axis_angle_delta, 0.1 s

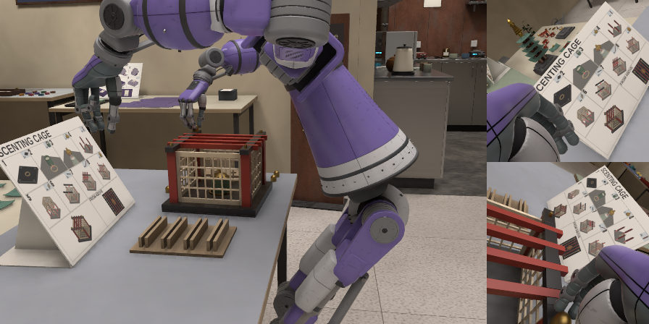R 394 -246 211, -2 0 -100, 50 87 -1, 15, tips 15 31 124, 25 61 126, 6 62 125, -10 44 56. L 397 380 322, 0 0 -100, -91 42 0, 24, tips 15 -27 125, 24 -66 125, 6 -66 125, -10 -40 66. Base. Camera -23 1235 481, 17 -95 -25, -99 -17 -2

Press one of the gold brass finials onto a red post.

right position: 0.0 0.0 1.7; rotation: 0.11 -0.72 0.68 0.4; gripper: 2.0; thumb: 0.0 -0.3 0.0; index: 0.0 0.5 0.0; middle: 0.0 0.4 0.0; ring: 0.0 0.0 0.0
left position: 0.0 0.0 0.0; thumb: 0.0 0.0 0.0; ring: 0.0 0.0 0.0
base: 0.0 0.0 0.0
